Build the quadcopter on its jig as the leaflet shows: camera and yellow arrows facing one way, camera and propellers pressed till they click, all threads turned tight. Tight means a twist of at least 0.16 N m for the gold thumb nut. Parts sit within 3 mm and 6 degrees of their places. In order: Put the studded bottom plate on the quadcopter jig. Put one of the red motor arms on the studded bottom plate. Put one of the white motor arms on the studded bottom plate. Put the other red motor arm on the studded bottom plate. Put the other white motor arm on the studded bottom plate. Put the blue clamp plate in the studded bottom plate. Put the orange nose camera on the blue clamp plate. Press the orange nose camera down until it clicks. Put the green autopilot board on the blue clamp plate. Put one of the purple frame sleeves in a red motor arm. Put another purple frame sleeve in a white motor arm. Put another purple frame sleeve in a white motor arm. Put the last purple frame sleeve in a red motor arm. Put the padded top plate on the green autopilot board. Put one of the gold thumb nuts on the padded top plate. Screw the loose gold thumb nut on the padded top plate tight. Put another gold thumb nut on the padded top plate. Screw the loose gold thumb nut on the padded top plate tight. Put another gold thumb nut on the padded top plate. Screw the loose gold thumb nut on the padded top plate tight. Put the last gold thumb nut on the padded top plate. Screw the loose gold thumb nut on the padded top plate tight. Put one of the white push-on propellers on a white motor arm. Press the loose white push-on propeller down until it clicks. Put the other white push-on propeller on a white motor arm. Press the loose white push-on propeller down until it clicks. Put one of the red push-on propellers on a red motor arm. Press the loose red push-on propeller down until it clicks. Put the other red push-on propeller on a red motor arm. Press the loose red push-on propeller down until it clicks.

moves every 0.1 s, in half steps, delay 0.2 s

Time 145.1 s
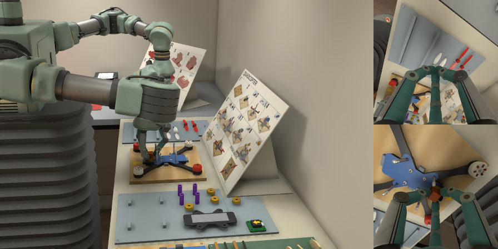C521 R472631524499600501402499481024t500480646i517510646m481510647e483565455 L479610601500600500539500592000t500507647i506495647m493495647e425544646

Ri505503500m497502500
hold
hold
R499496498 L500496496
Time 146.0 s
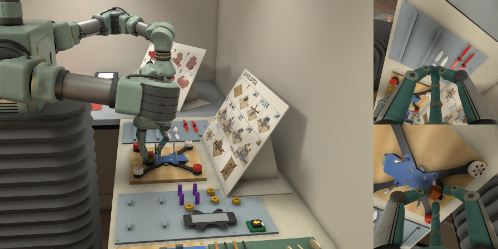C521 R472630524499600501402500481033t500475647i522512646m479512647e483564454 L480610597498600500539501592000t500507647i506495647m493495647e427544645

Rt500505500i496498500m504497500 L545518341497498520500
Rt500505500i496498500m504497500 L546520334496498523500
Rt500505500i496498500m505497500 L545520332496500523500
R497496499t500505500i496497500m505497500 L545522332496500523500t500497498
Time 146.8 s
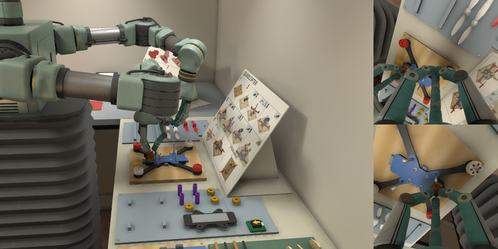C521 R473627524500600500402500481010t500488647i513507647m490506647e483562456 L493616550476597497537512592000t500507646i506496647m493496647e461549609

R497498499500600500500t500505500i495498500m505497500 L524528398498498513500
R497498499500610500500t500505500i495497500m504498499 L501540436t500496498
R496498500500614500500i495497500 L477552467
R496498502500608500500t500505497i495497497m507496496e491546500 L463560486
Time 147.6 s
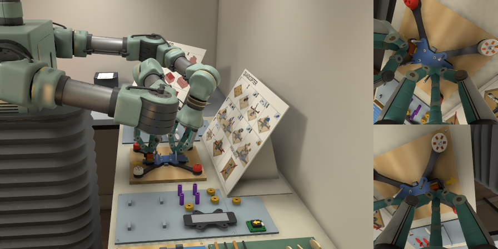C521 R473627524500600500430500572000t500493647i507504647m494504648e482571455 L494630527466594496535517592000t500507646i506496647m493496647e470560582

R497506499 L496518500
R497512499 L496514500t500492496i490505494m509505494
R497518499t500504497i495497497m506496497 Lt500481489i476514481m523514482
R500522500 Lt500472480i465520466m533520468
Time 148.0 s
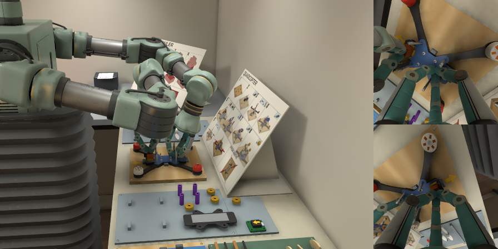C521 R473627524500600500440500580000t500494648i507504648m494504648e481573455 L493633527466594496535517592000t500506646i507495647m494495646e469563583

R499528498t500513492i484491489m516490489 L496512500t500471478i464522463m535521465
R499530498t500526483i470483474m531482473 Lt500472479
Rt500532476i464479463m537478462 Li464522464m534522466
Ri464480465m536478463
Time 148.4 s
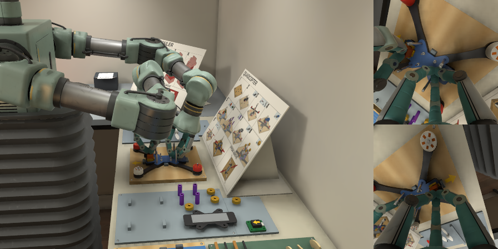C521 R473628525500600501440500580000t500494647i507504647m495504647e481574455 L493634527467594496535517592000t500504645i505495646m495495645e469563583

Lt500472480i463523464m535522466
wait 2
Lt500472479i463523462
Lm535522465
R495514496 L500502500
R491494496 L510482501
R487472493 L520456503
R483448493 L531428503
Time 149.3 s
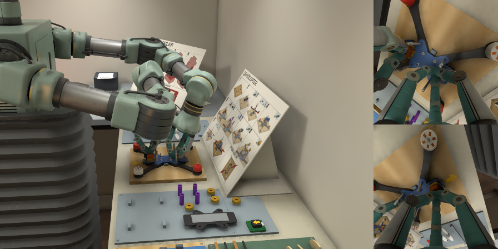C521 R473628525501600501440500580000t500495646i506503646m496504646e481575455 L493634527466594496535517592000t500504645i505496647m496495646e469563583

R487436484t500527480i468481469m533479468 L525416509t500474481i466521466m533521468
R491448464t500511491i483490485m517489484 L513426520t500488491i481512483m518512484
R506472431t500489499i506503498m493503498 L495444546t500508499i503500496m497500497
R521492397t500479500i516510500m482509500 L482456580t500516501i513494499m487494500
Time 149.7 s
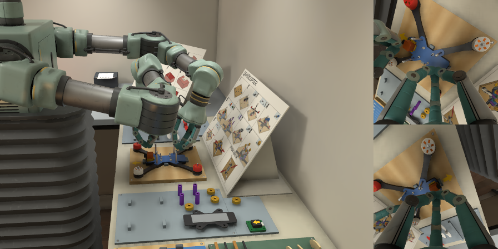C521 R471622523500600500440500580000t500495646i506503646m496504646e482571455 L497625528466594496535517592000t500504645i505496647m495496646e470557582

R542502372500494500500t500481502i516510502 L470462612499504498500i512493501
R556508357500482500500 L461464637496512497500t500510502
R567510356500466500500 L455464652493524492500
R577512362500444500500t500499500 L452466658488540486500
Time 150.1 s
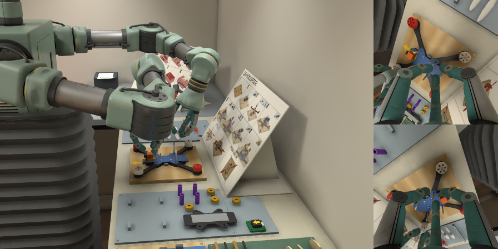C521 R475620508500600501439499579029t500476646i519511646m481511646e481568441 L495618540467594496536517592020t500519646i515491646m485491646e468552591

R587512371499428498500 L449468658487558480500
R595512377499414498500 L450470655485572476500
R600512386499404498500 L452474649485584472500
R603514393499398498500 L454476646486592471500
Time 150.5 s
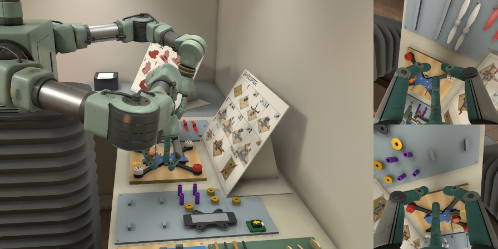C521 R488622487500600501419499558035t500474647i522513647m478513646e474564420 L489613564474596496556518581025t500521647i518490647m482490646e458546615

R606512401499394498500 L456480636490594469500
R608512406499392498500 L459484625495592471500
R610512410499392498500 L465490606497584474500
R614512413499390498500 L472496582500568479500
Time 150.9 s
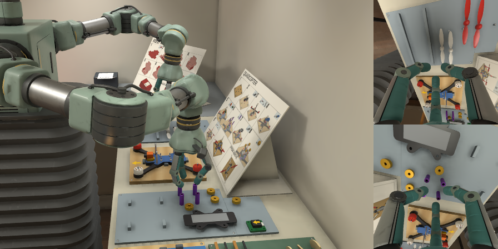C521 R504625470500600500400500508035t500474647i522513647m478513646e469558410 L482609587488599498589511544025t500521647i518490647m482490646e441541634

R616514416501390497500 L481500553500548487500
R619514421501390497500 L490500528
R616514425501392497500 L495500512
R609514433499398498500
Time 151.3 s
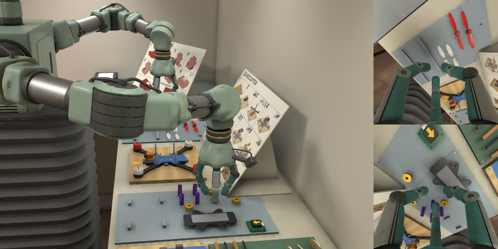C521 R522627457500600500412500452035t500474647i522513647m478513646e469555410 L479609600499600500600501510025t500521647i518490647m482490646e427540645

R595512441499412498500 L498498501502500499500
R572512456499430498500 L497498499
R547510470499452498500
R525506484
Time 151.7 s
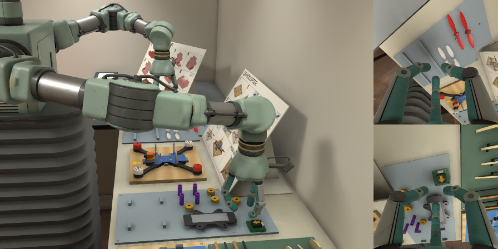C521 R539630446499600500448500414036t500474647i522513647m478513646e474555419 L479609601500600500600500507025t500521647i518490647m482490646e425540646

hold
hold
hold
hold
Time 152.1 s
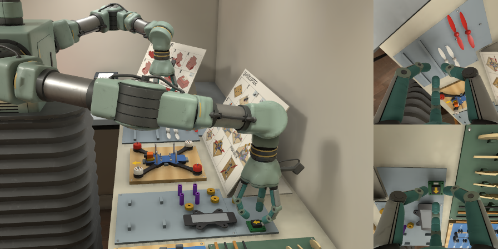C521 R544631444500600500463500407036t500474647i522513647m478513646e477557425 L479609601500600500600500507025t500521647i518490647m482490646e425540646

hold
hold
hold
R494498501
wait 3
R497496499
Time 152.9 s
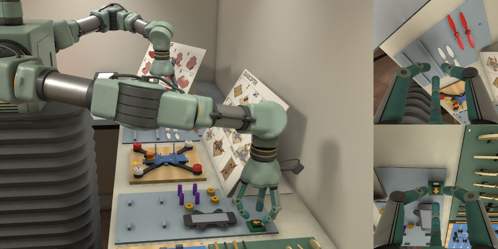C521 R544631444500600500463500407036t500474647i522513647m478513646e477557425 L479609601500600500600500507025t500521647i518490647m482490646e425540646

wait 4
R496512500
R496524500
R496534500
R496530500
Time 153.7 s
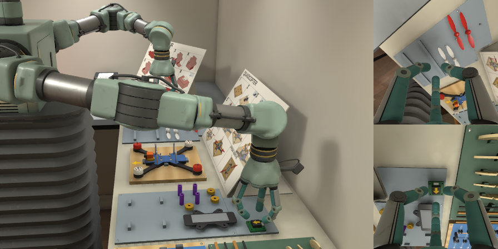C521 R544632444500600500463500407036t500474647i522513647m478513646e477557425 L479609601500600500600500507025t500521647i518490647m482490646e425540646

R496522500
hold
hold
Rt500504500i497498500m503498500
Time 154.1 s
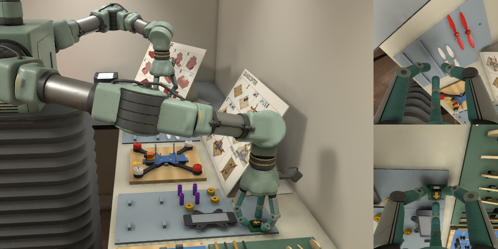C521 R544637444500600500463500407035t500474647i522513646m478513646e477560426 L479609601500600500600500507025t500521647i518490647m482490646e425540646

Rt500512500i490494500m510494500
Rt500512500m510494500
Rt500500499i502501500m510494500
Rt500504497i497497498m505498497
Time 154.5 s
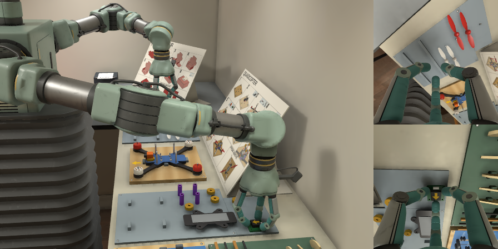C521 R544637444500600500463500407027t500478648i518511647m481511647e477561426 L479609601500600500600500507025t500521647i518490647m482490646e425540646

Rt500508495i492495495m509495494
Rt500512495i486492493m510494492
Rt500509496i488493494
Ri489493495
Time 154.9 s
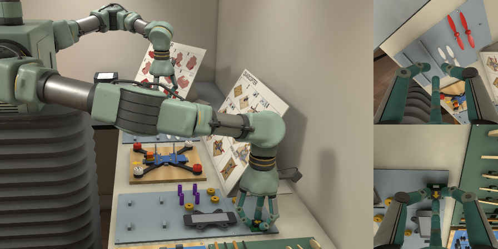C521 R544637444500600500463500407022t500481646i518510646m485509646e477561426 L479609601500600500600500507025t500521647i518490647m482490646e425540646

R495498498
Rt500508497i490492495m505497497
hold
hold
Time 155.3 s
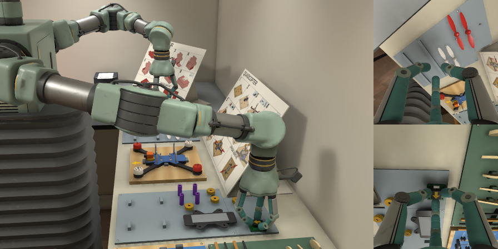C521 R544637444500600500463500407018t500482645i516511645m488507644e477561426 L479609601500600500600500507025t500521647i518490647m482490646e425540646

R497482499i491491495m506498498
R495466503
R483454519
R467450541i491490495
R444450569
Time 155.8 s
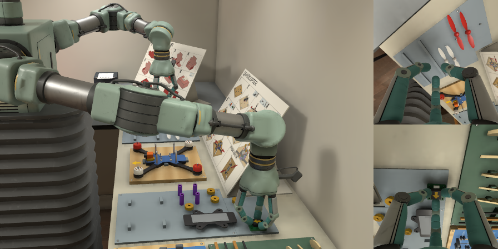C521 R544636444500600500463500407018t500482646i516511646m488507644e477560425 L479609601500600500600500507025t500521647i518490647m482490646e425540646

R427446595
R414446613
R408446623
R404450628
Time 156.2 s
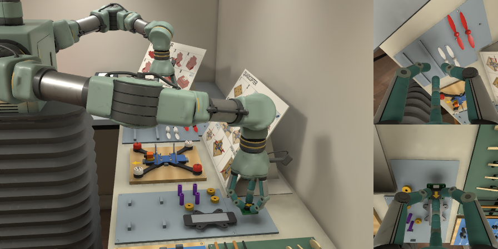C521 R537628452500600500463500407018t500482646i517510646m489507644e475554421 L479609601500600500600500507025t500521647i518490647m482490646e425540646

R402452629i491489494m504498497
R401456632
R401460632
R399466633t500507496i492491495m502499499e524498560
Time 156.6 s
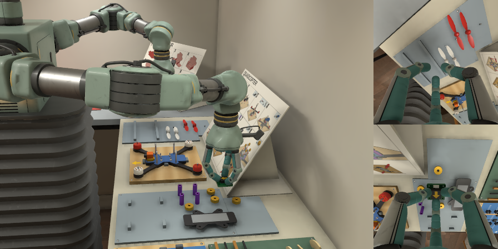C521 R523621472500600500463500407018t500482646i517510646m489507644e475549421 L479609601500600500600500507025t500521647i518490647m482490646e425540646

R401470632t500506497i494492496m499501501e526500572
R399478633503502501500
R399488633
R399502633
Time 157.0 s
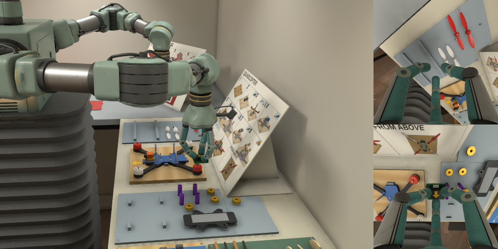C521 R508615493500600500463500407019t500481646i518509646m489507644e479547429 L479609601500600500600500507025t500521647i518490647m482490646e425540646

R402518629
R416544612
R431564590
R454572557
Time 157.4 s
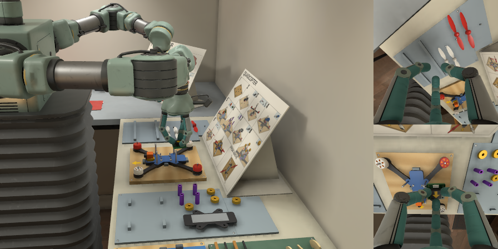C521 R493615514500600500462500408019t500481646i518509646m488508644e483548444 L479609601500600500600500507025t500521647i518490647m482490646e425540646

R473564531
R490542510
R494522501500500500500t500507497i493492496m499499500
hold
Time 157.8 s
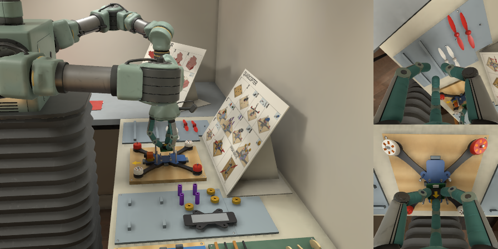C521 R484625526500600500462500408019t500481646i518509646m488508644e484556456 L479609601500600500600500507025t500521647i518490647m482490646e425540646

hold
Rt500504499i495496498
hold
hold
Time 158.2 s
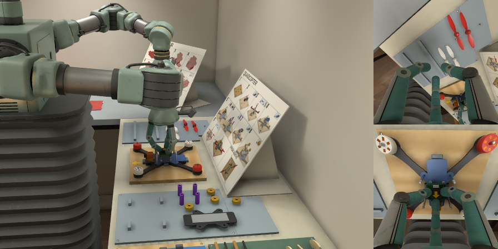C521 R484628526500600500462500408019t500481646i518509646m487507644e484558457 L479609601500600500600500507025t500521647i518490647m482490646e425540646

hold
R500496496
hold
hold
hold
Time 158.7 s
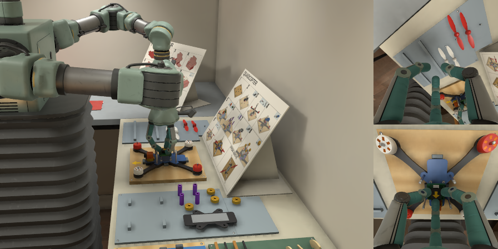C521 R484628526500600500462500408020t500481646i517510646m487507644e484558457 L479609601500600500600500507025t500521647i518490647m482490646e425540646

hold
hold
R499498498
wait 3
R498498496
R499500494501498502500
R499504494
R499508494
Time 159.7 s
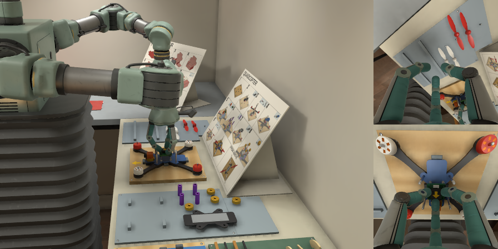C521 R484628526500600500462500408020t500481646i517510646m487507644e484558456 L479609601500600500600500507025t500521647i518490647m482490646e425540646

R498510496
R499512498
R499510498
R497510499
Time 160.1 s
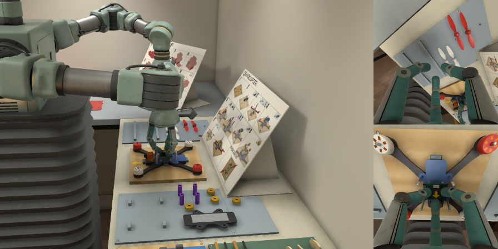C521 R484629526499600501462500407020t500481646i517510646m487507644e484559456 L479609601500600500600500507025t500521647i518490647m482490646e425540646

R499506498
hold
R498500496
hold
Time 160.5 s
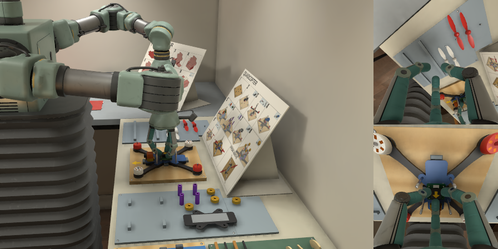C521 R484631526499600501463500407020t500481646i517510646m487507644e483560456 L479609601500600500600500507025t500521647i518490647m482490646e425540646

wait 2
Rt500503499i498497499
Rt500501500i500499500
Rt500499500i501501500m499501500
Rt500497500i502501500m497502500
Rt500496500i503502500m496502500
Rt500496500i504502500m496502500
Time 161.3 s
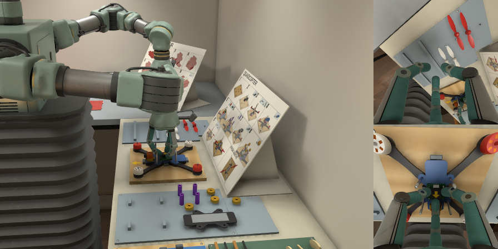C521 R484631526499600501463500407022t500480647i518511646m486507644e483560456 L479609601500600500600500507025t500521647i518490647m482490646e425540646

Rt500496500i504502500
hold
R499488498t500499500i503501500
R498468496i502501500
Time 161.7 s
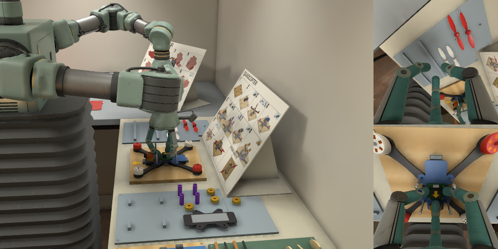C521 R484631526499600501463500407030t500475646i522513646m483509644e483560456 L479609601500600500600500507025t500521647i518490647m482490646e425540646

R503444480t500505500i498498501m500500502
R512424450i497498501
R523426412m501500502
R533444377i495498500
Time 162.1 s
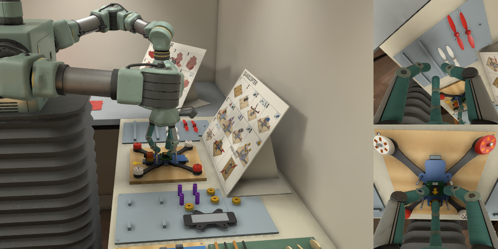C521 R485627525499600501462500407030t500477647i523513647m482510646e484558455 L479609601500600500600500507025t500521647i518490647m482490646e425540646

R539474351499500498500t500503499i495497498m504498498
R542504340t500501500i497499500m501500500
R542524340i499499500
R539536351t500499501m498501501
